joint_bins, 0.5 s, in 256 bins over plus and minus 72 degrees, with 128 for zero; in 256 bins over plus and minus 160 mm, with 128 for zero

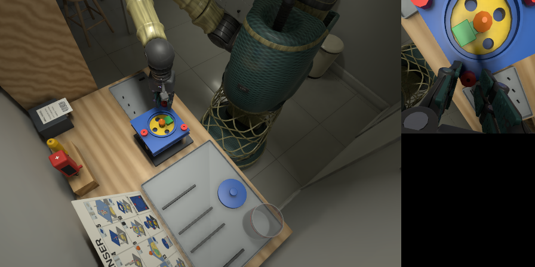R joints 148 45 51 124 126 77 30, 549 -175 164, -1 0 -100, 50 -86 -1, 32. Torso joints 472. Camera 916 192 879, -42 -22 -88, -60 80 9

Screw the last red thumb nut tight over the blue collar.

115 134 144 128 121 137 31 72 128
